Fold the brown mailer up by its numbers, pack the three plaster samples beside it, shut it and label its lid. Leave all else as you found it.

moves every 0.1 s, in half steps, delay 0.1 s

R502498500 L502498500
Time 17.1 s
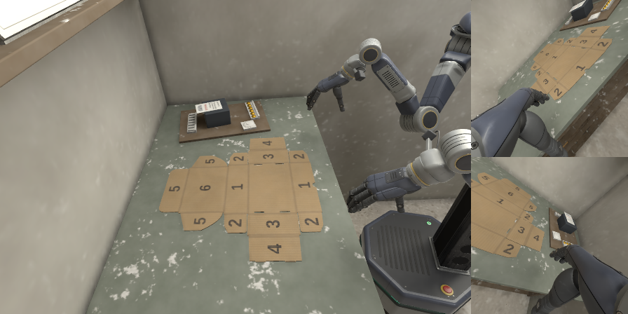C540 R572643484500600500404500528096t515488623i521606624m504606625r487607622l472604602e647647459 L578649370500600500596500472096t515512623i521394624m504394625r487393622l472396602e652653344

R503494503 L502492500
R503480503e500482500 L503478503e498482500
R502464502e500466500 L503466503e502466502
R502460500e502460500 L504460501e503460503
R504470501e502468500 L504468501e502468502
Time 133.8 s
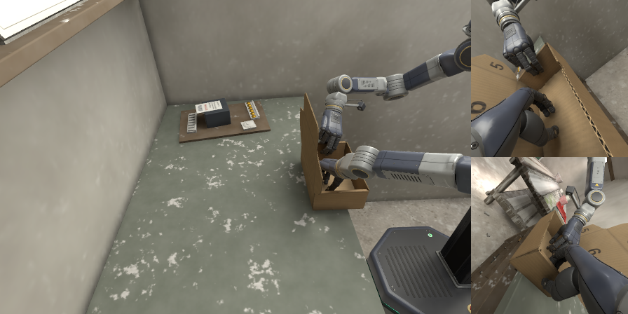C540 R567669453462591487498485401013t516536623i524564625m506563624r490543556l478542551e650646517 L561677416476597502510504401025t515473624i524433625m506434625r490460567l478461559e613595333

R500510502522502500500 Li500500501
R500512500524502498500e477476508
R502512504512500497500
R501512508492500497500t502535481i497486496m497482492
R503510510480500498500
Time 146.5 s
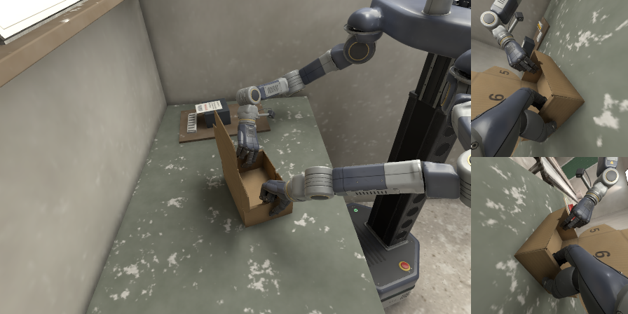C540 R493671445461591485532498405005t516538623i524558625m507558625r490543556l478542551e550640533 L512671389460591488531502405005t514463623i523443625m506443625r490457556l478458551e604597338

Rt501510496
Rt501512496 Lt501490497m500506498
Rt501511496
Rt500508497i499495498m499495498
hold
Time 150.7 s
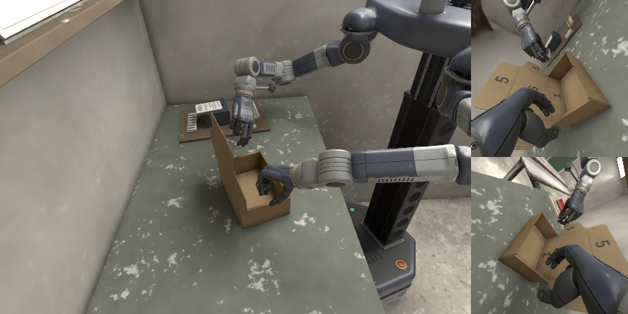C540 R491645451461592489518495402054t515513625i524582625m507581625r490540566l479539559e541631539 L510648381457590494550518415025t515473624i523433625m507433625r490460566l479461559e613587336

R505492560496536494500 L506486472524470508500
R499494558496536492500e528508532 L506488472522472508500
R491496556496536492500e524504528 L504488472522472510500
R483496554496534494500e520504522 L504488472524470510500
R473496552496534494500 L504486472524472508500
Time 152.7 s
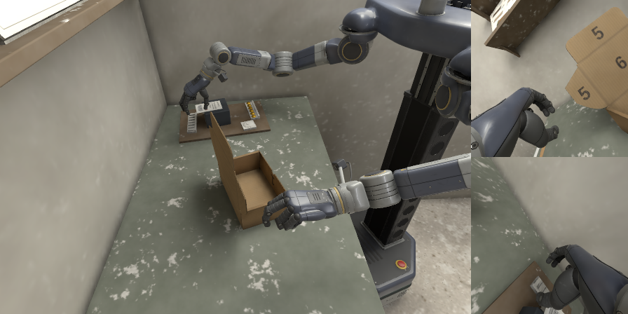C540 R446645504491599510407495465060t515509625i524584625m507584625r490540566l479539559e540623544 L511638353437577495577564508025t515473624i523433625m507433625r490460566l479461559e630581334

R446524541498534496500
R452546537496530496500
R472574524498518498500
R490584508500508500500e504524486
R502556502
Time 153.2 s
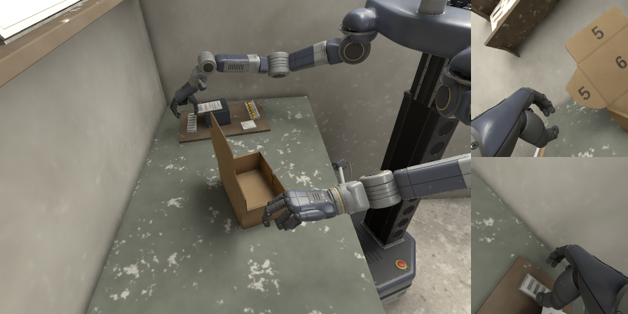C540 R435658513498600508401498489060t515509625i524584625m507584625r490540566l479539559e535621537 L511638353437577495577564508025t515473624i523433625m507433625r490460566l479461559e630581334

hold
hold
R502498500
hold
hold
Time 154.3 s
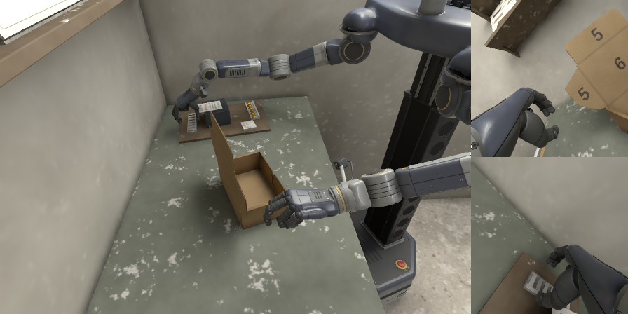C540 R435662513497600509401498489060t515509625i524584625m507584625r490540566l479539559e536623537 L512637353437577495577564508025t515473624i523433625m507433625r490460566l479461559e631580334

hold
hold
Le500510498
Le510534494
Le518554492
Le522558492
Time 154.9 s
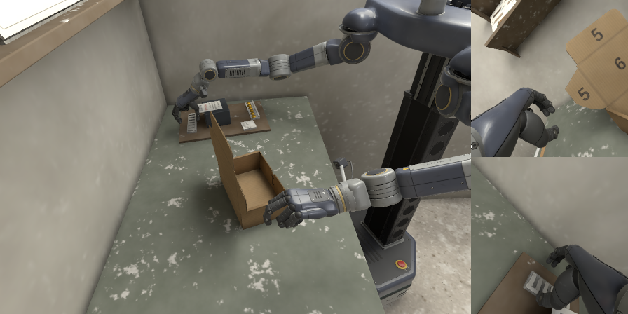C540 R435662513497600509401498489060t515509625i524584625m507584625r490540566l479539559e536623537 L512637353437577495577564508025t515473624i523433625m507433625r490460566l479461559e632583333

Le514556496
L502500500e512554496
Le512556500
Le510552502
L502498502498500500500e508552504
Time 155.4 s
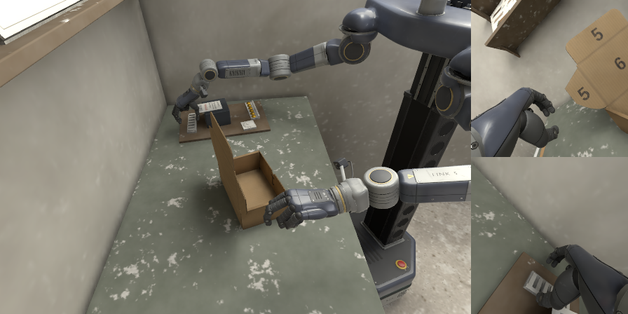C540 R435662513497600509401498489060t515509625i524584625m507584625r490540566l479539559e536623537 L512637353436577495577564508025t515473624i523433625m507433625r490460566l479461559e637598332

Le506554506
Le506554508
Le502558512
Le502560514
L504500500e502560518
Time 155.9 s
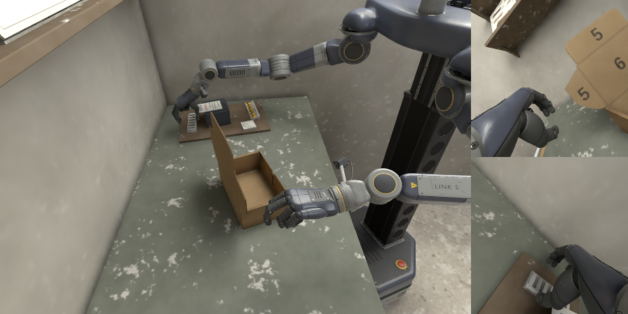C540 R435662513497600509401498489060t515509625i524584625m507584625r490540566l479539559e536623537 L512637353436577494577564507025t515473624i523433625m507433625r490460566l479461559e640612334

Le498564522
Le496566526
Le490572532
Le486576540
Le481578548
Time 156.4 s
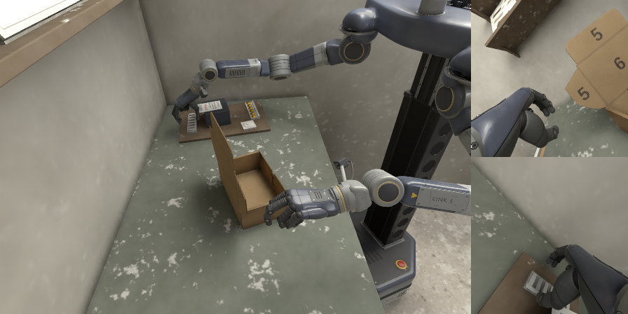C540 R435662513497600509401498489060t515509625i524584625m507584625r490540566l479539559e536623537 L512637353436577494577564507025t515473624i523433625m507433625r490460566l479461559e640630341

Le482556538
L502500500500500500500
hold
hold
R506520498500502500500t500501500i500499500m500499500
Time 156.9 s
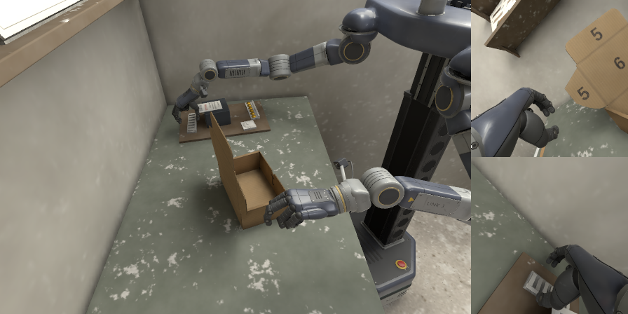C540 R435662513497600509401498489060t515509625i524584625m507584625r490540566l479539559e536623537 L512637353437577494577564507025t515473624i523433625m507433625r490460566l479461559e638642348

R508540498
R508548498500504500500
R506544500500504500500
R504536500
R504524500
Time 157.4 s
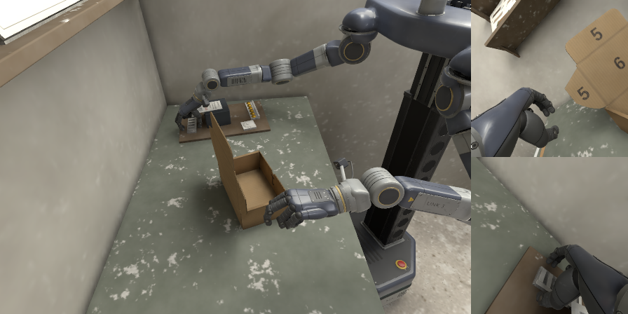C540 R436673513498600509400498492058t515510625i524583625m507583625r490540566l479539559e538628536 L512637353436577494577564507025t515473624i523433625m507433625r490460566l479461559e638642348

R504512498
hold
hold
Rt501504500i500495500m500496500
Rm500495500
Ri500495500m500495500
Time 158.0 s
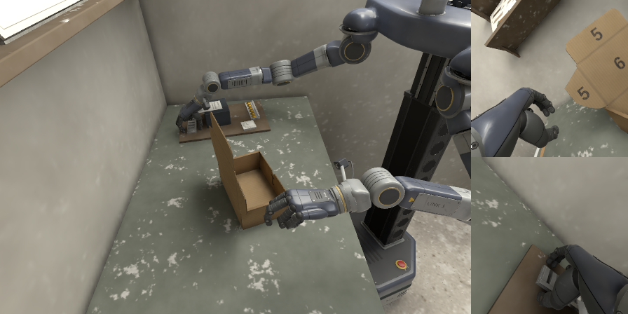C540 R436675513498600509400498492057t514511624i524582625m507582625r490540566l479539559e538629535 L512637353436577494577564507025t515473624i523433625m507433625r490460566l479461559e638642348

Rt501505500i500495500m500495500
Ri500495500m500495500
Ri500495500m500495500
Rt501505500i500495500m500495500
Rt501506500i500495500m500495500
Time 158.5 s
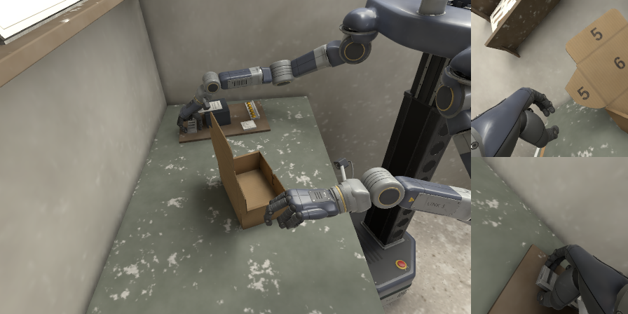C540 R436675513498600509400498492048t514511624i524574625m507574625r490540566l479539559e538629535 L512637353436577494577564507025t515473624i523433625m507433625r490460566l479461559e638642348

Ri500495500m500495500
Rt501506500i500495500m500495500
Rt501506500i499494500m500495500
Rt501502500i499494500m499500500
Ri500493500
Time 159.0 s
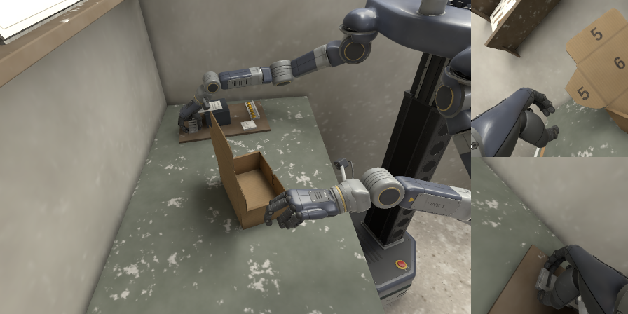C540 R436675513497600509400498492041t514513625i524570626m507568626r490540566l479539559e538629535 L512637353436577494577564507025t515473624i523433625m507433625r490460566l479461559e638642348

Ri500492499
Ri500491499
Rt500510499i499493498m500495499r500500499
Rt501519497i498490497m500492497r500500497l500500498
Rt502526495i498486495m500489496l501500497
R504504500t502524495r500500497
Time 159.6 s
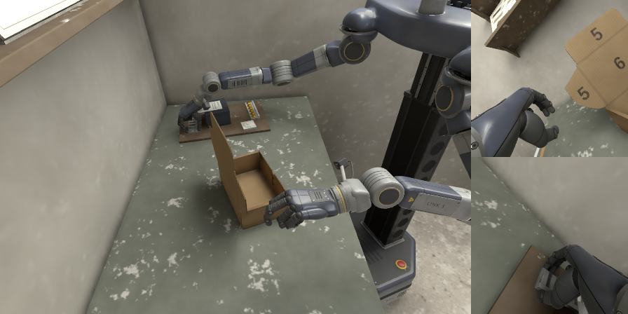C540 R436675513497600508400497492038t515515624i524567626m506568625r490540565l479539559e538629535 L512637353436577494577564507025t515473624i523433625m507433625r490460566l479461559e638642348

R504504492t502525495i498486496m500489496r500500497l501501498
R506502482r500500497l501500498
R506502466r500500497l500500498
R505502456
R507502454r500500497l500500498
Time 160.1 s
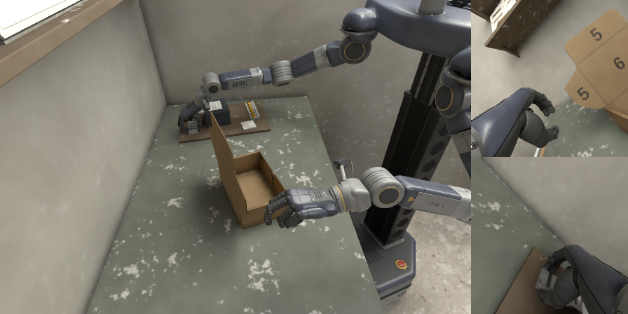C540 R436675510497600509400498492037t514515624i524566626m506567625r491540560l479540555e538629534 L512637353436577494577564507025t515473624i523433625m507433625r490460566l479461559e638642348

R507502454e490494484
R506502460
R506502468t503519497i499490497m500492497r500501499l500501499
R504502480t501506499i500497499m500497499r500501500l500501500
R504502490t500499500i500501500m500501500r500500501l500500501
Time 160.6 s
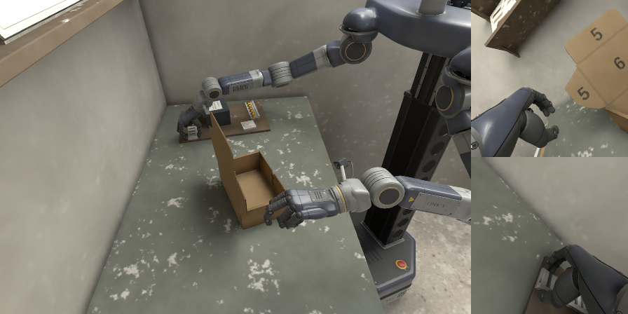C540 R437675499497600509400498492037t514515624i524566626m506567625r491540558l479540552e536629531 L512637353436577494577564507025t515473624i523433625m507433625r490460566l479461559e638642348

R504502496t500498500i500502500m500502500
Rt501497500i500504500m500503500
Rt501496500i500505500m500504500
Rt502489500i500518500m500513500r500500502l500500502
Rt503489500i499519499m500512500
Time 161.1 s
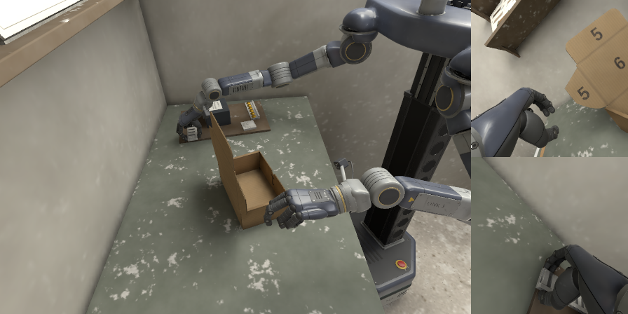C540 R437675498497600509400498492042t513513624i524569626m507570625r491540559l479540553e536629530 L512637353436577494577564507025t515473624i523433625m507433625r490460566l479461559e638642348

Rt503490500i499517499r499501504
Rt503493500i500503500r499500504l500500502
R504500504t503493500i500497500m500502500r500500504
R502496518i500495500r500500502l500500502
R500492534t501497500r500500502l500500502
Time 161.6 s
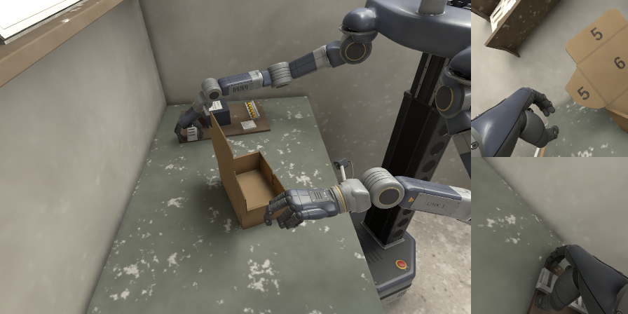C540 R437675498498600509400498492068t516503624i524587625m507583625r490540564l478540556e536629530 L512637353436577494577564507025t515473624i523433625m507433625r490460566l479461559e638642348

R498488544t499503500
R499486546t498508500
R499488548t499509500l501500501
R499490544t499506500
R500494528
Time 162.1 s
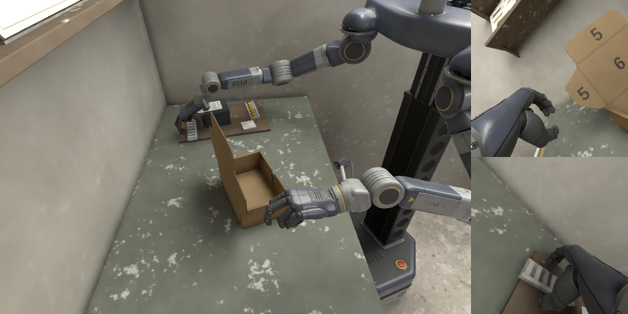C540 R436673509497600509400498492063t515506624i523585625m507584625r490540566l478540559e537628535 L512637353436577494577564507025t515473624i523433625m507433625r490460566l479461559e638642348

R502498510l500499501
hold
hold
R504510500500494500500
R504520502500488500500t500504500i500495500m500496500
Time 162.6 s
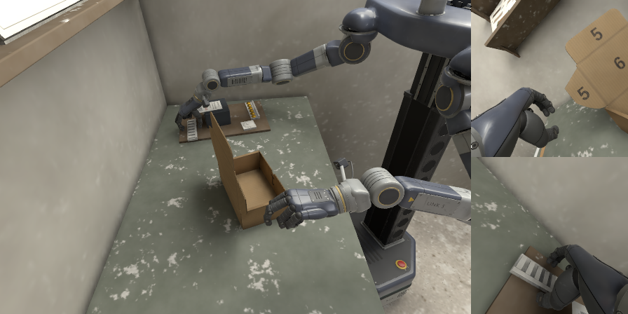C540 R436672513497600509400498491061t515509624i523585625m507584625r490540566l479539560e538628536 L512637353436577494577564507025t515473624i523433625m507433625r490460566l479461559e638642348

R504516502t500505500m500495500
R502504502t500505500i500495500m500495500
Ri500495500m500495500
Rt500505500i500495500m500495500
Ri500495500m500495500 L500500502
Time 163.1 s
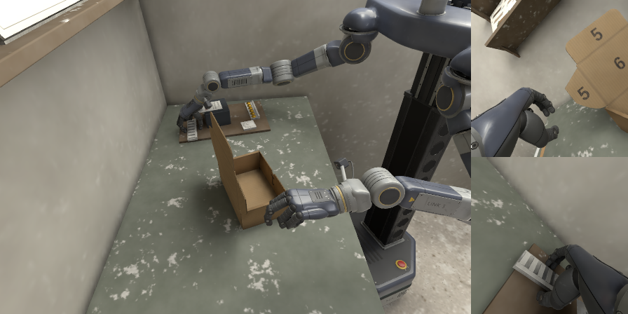C540 R437675513497600509401499487051t515511624i523577625m507577625r490540566l479539560e538629536 L512637353436577494577564507025t515473624i523433625m507433625r490460566l479461559e638642348

Ri500496500m500495500
Ri500496500m500495500
Rt500506500i500496500m500495500
Ri500496500m499500500
Rt500506500i500496500
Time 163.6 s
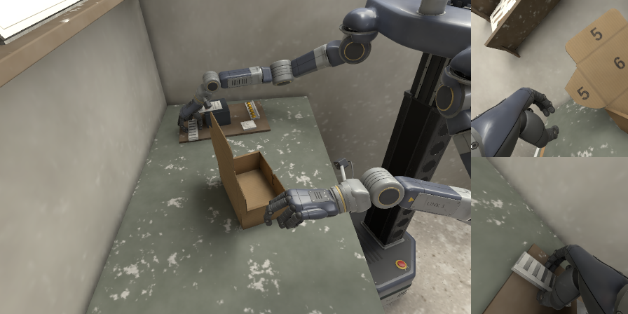C540 R436675513497600508401499487044t515512625i523571625m507571626r490540566l479539560e538629536 L512637353436577494577564507025t515473624i523433625m507433625r490460566l479461559e638642348

Rt500507500i500496500m500502500
Ri500495500
Rt500507500i500495500
Rt500506499i500498499m500497499
Rt501514498i499494498m500494498r500500498l500501498
Rt502522496i499491497m500490497r500500497l501500497
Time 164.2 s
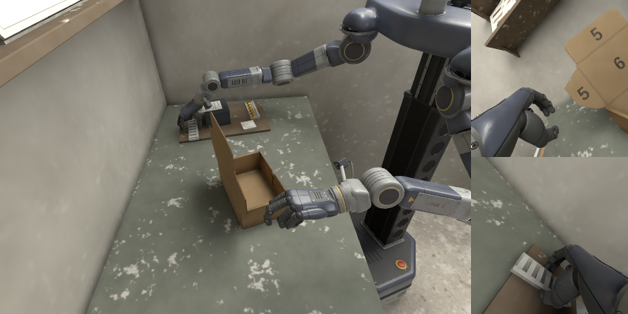C540 R436675513497600508401498487041t515514625i524568626m506572625r490540566l479539560e538629536 L512637353436577494577564507025t515473624i523433625m507433625r490460566l479461559e638642348

Rt502524495i499489497r500500497l501501497
R500500500t502525495i499488497m499492498r500500497l501501497
R500490500r500500497
R502472500t502524495r500500497l500500498
R502438500i498487497m500491497r500500497l500500498
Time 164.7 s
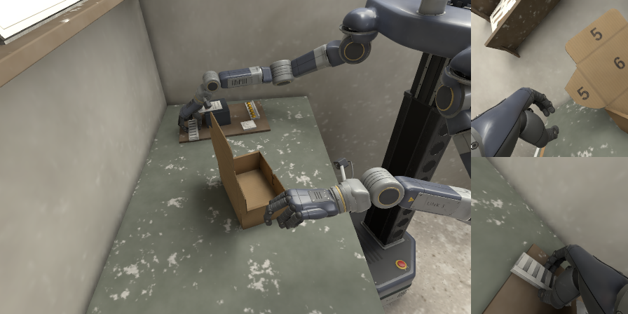C540 R436674513497600509401499487037t515517624i524568625m506569625r490540561l479540555e538629536 L512637353436577494577564507025t515473624i523433625m507433625r490460566l479461559e638642348

R504408500e486460512
R504394500500498500500r500501497l500501498e484450512
R508396496e484452508
R528412478500498500500
R552436461500496500500t503523495r499501499l500501498
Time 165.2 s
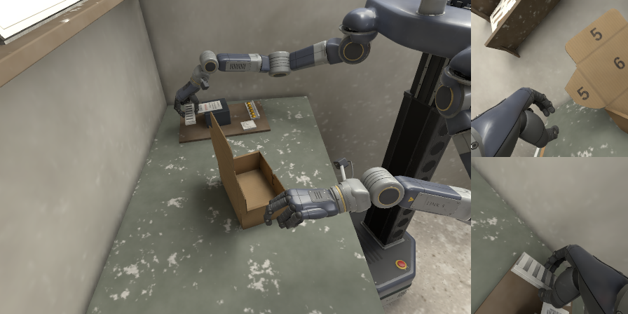C540 R437652513497600508401498486037t515517624i524568626m506569625r490541557l479541552e536620539 L512637353436577494577564507025t515473624i523433625m507433625r490460566l479461559e638642348

R571464449500494500500
R581486441500494500500
R585500439500494498500r500502499e520526512
R585502437500494498500e516522508
R585500437500494498500e512522502
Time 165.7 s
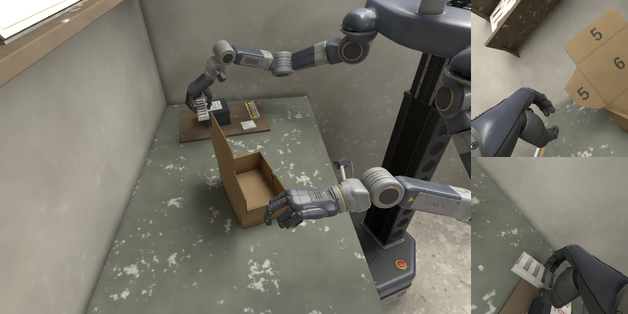C540 R455643499496600509402498481037t515517624i524568626m506569625r490542556l478542551e540623544 L512637353436577494577564507025t515473624i523433625m507433625r490460566l479461559e638642348

R587502437500494498500e510522498
R587500437500494500500e506520494
R585500437500492500500e502516488
R583500433498492498500e496512482
R579500429500494498500
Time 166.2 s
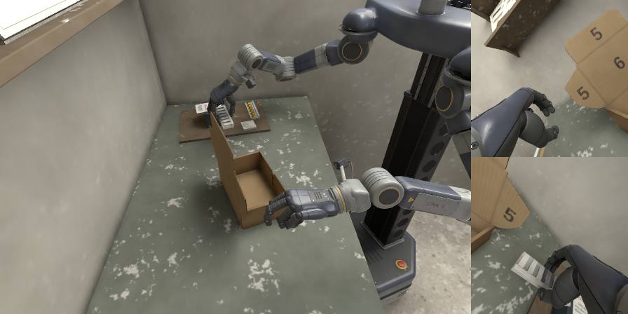C540 R478643482495600509403497475037t515517624i524568626m506569625r490543556l478542550e543629544 L512637353437577494577564507025t515473624i523433625m507433625r490460566l479461559e638642348

R569502423500494498500
R557504415
R543504408500496500500e465492438
R531504402e463484428
R523504400500498498500e465484420
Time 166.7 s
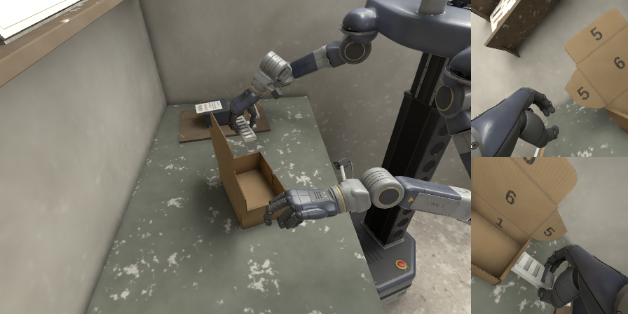C540 R495644460495600508404498471037t515517624i524568626m506569625r490543556l478542550e537630532 L512637353437577494577564507025t515473624i523433625m507433625r490460566l479461559e638642348

R519506400e471484416
R517506400500498500500e477484414
R517506400e483484414
R517506400e489484412
R517510404498498500500e497486418
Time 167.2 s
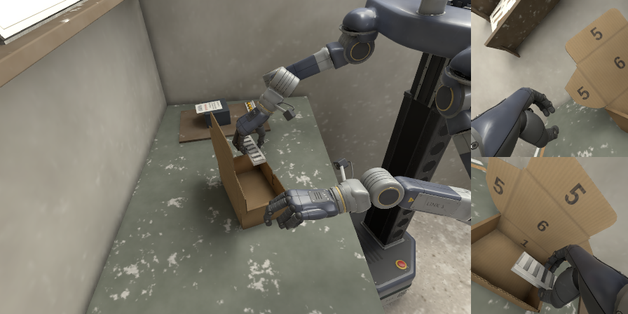C540 R500646432496600509405499469037t515517624i524568626m506569625r490543556l478542550e530625509 L512637353437577494577564507025t515473624i523433625m507433625r490460566l479461559e638642348

R507528428
R495544456
R494534482
R498512496
hold
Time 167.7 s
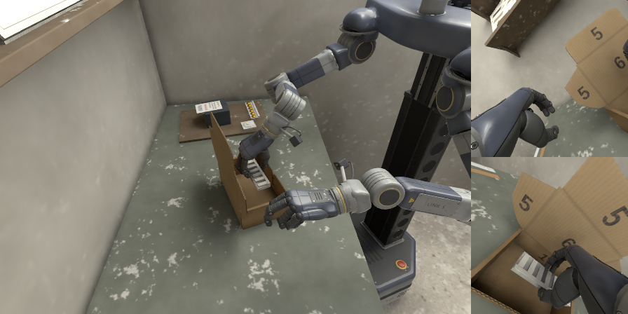C540 R501654414496600508405499468037t515517624i524568626m506569625r490543556l478542550e531625495 L512637353436577494577564508025t515473624i523433625m507433625r490460566l479461559e638642348

R502498504
hold
hold
R500498504
R500498506
Rt502522496i498486496
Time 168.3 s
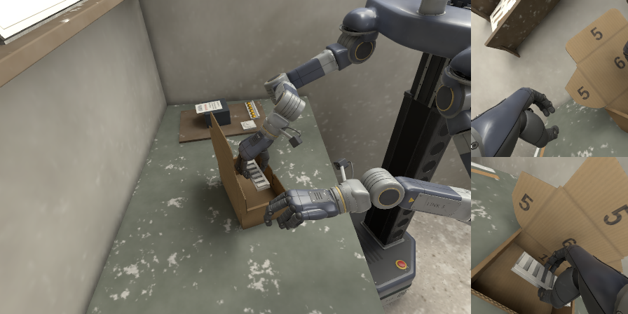C540 R501654415496600508405499468037t515517624i524568626m506569625r490543556l478542550e531625495 L512637353436577494577564507025t515473624i523433625m507433625r490460566l479461559e638642348

hold
hold
Re504508496
Re514526488
Re524540482
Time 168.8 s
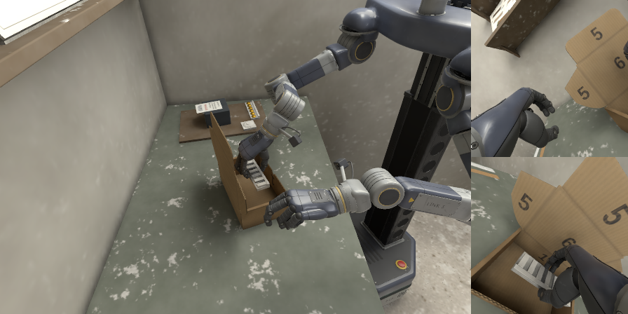C540 R501654415496600508405499468037t515517624i523568626m506569625r490543556l478542550e531626495 L512637353436577494577564507025t515473624i523433625m507433625r490460566l479461559e638642348

R502498502e528544480
R502498502500500502500e528540478
Re524530482
hold
hold
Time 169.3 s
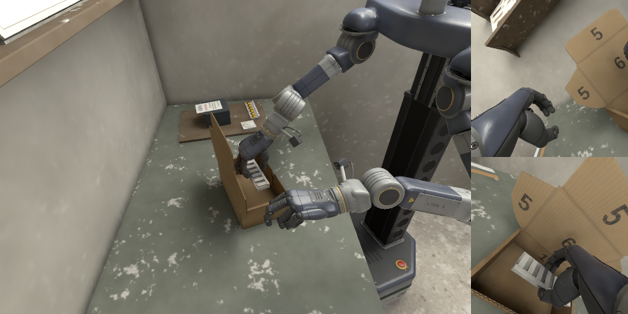C540 R501654415496600508405498468037t515517624i523568626m506569625r490543556l478542550e538637490 L512637353436577494577564507025t515473624i523433625m507433625r490460566l479461559e638642348

hold
R500526504
R502556504
R502568502
R502566502
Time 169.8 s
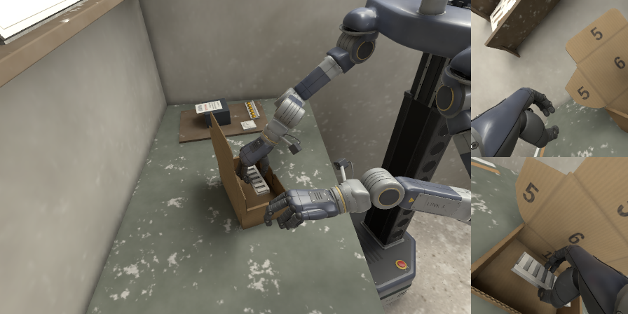C540 R501662415496600508405498468037t515517624i523568626m506569625r490543556l478542550e540640492 L512637353436577494577564507025t515473624i523433625m507433625r490460566l479461559e638642348

R502560502
R502554504
R502540502
R502526502t501517497i499490497m500493497
R502512502t500506499i500496499m500498499
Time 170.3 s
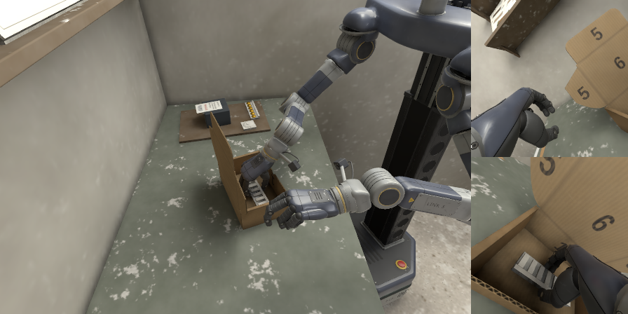C540 R501676415495600508405498468037t515517624i523568626m506569625r490543556l478542550e545647494 L512637353436577494577564507025t515473624i523433625m507433625r490460566l479461559e638642348

Rt500499500i500501500m500501500
Rt500498500i500502500m500502500
Rt500497500i500503500m500503500
Rt501495500i500504500m500504500
Rt501488500i500517500m500513501r500498504l500498504
